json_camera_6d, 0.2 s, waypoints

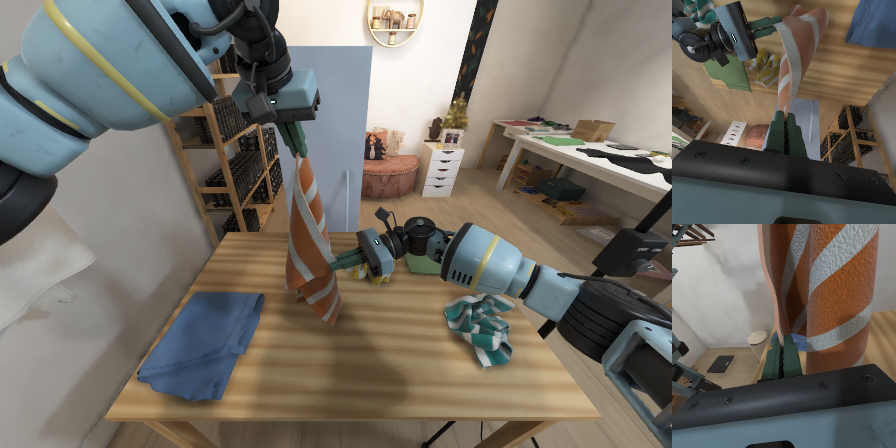R -5 92 512, -95 30 -5, -22 -57 79, 3. L -68 -135 408, 17 49 85, -97 -4 22, 3. Base. Head -3 34. Camera 921, 0 -82 -57
{"right": {"position": [-0.005, 0.092, 0.512], "rotation": [-0.213, -0.764, -0.610, -0.222, -0.570, 0.791], "gripper": 0.003}, "left": {"position": [-0.068, -0.135, 0.408], "rotation": [-0.148, 0.869, -0.472, -0.974, -0.045, 0.224], "gripper": 0.003}, "base": [0.000, 0.000, 0.000], "head": [-0.051, 0.602]}

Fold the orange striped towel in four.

{"right": {"position": [0.009, 0.083, 0.512], "rotation": [-0.317, -0.726, -0.610, -0.182, -0.585, 0.790], "gripper": 0.000}, "left": {"position": [-0.079, -0.136, 0.412], "rotation": [-0.012, 0.874, -0.486, -0.988, 0.065, 0.142], "gripper": 0.000}, "base": [0.000, 0.000, 0.000], "head": [-0.051, 0.602]}
